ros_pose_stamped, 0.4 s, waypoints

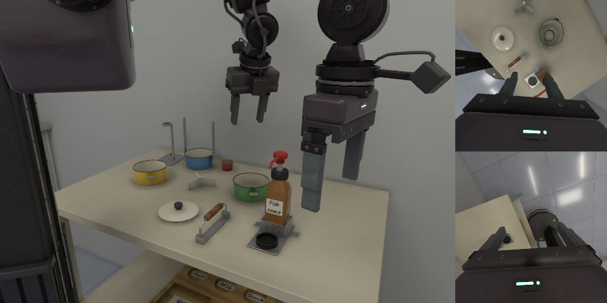R 374 -338 303, 0 0 -100, -85 -53 0, 110. L 389 38 307, -1 26 -97, 100 4 0, 56. Base. Camera 137 -658 478, 26 91 -33, 96 -28 0
right_pose: {position: {x: 0.3743, y: -0.3381, z: 0.3027}, orientation: {x: -0.875, y: 0.484, z: 0.000, w: 0.000}}
right_gripper: {position: 0.1100}
left_pose: {position: {x: 0.3895, y: 0.0381, z: 0.3066}, orientation: {x: -0.685, y: -0.716, z: -0.090, w: 0.094}}
left_gripper: {position: 0.0560}
base: {forward: 0.0000, left: 0.0000, turn_left: 0.000}

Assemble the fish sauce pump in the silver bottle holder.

finished: true
